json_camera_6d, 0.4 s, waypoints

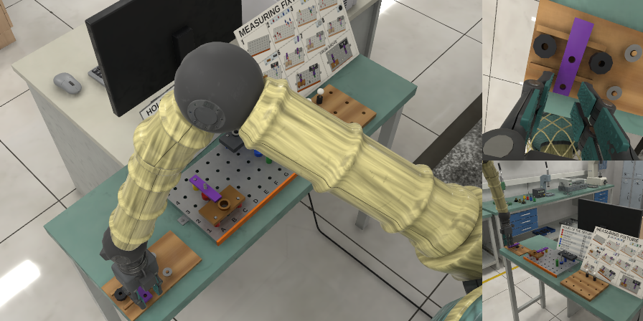R -220 298 1238, 3 61 79, 71 -57 42, 35. Camera 1212, -3 -61 -79
{"arm": {"position": [-0.220, 0.298, 1.238], "rotation": [-0.708, -0.550, 0.443, 0.705, -0.573, 0.417], "gripper": 0.035}}

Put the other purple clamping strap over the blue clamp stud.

{"arm": {"position": [-0.220, 0.309, 1.254], "rotation": [-0.703, -0.551, 0.450, 0.711, -0.563, 0.421], "gripper": 0.035}}
